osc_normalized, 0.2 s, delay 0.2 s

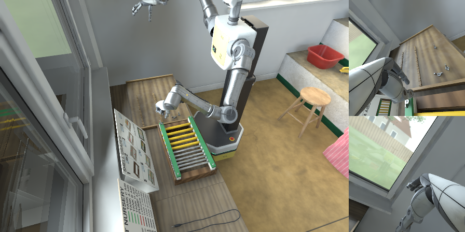R 589 -354 493, 43 0 -90, 89 -15 43, 104, tips 9 -10 133, 25 112 135, 7 113 135, -11 113 131. L 607 315 141, 1 0 -100, -34 94 0, 7, tips 16 -33 134, 17 -66 135, 7 -47 80, -10 -43 71. Base. Camera 810 1207 1101, -20 -66 -73, -96 28 0

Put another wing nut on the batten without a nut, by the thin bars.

[0.000, 0.000, 0.000, 0.000, 0.000, 0.000, -1.00, 0.000, 0.000, 0.000, 0.000, 0.000, 0.000, 0.000, 0.000, 0.000, 0.000, 0.000, 0.000, -0.071, -0.073, -0.042, 0.001, -0.008, -0.227, 1.00, -0.008, 0.063, 0.028, -0.015, -0.073, 0.033, 0.000, 0.000, 0.007, -0.001, 0.000, 0.006, 0.000, 0.000, 0.000]
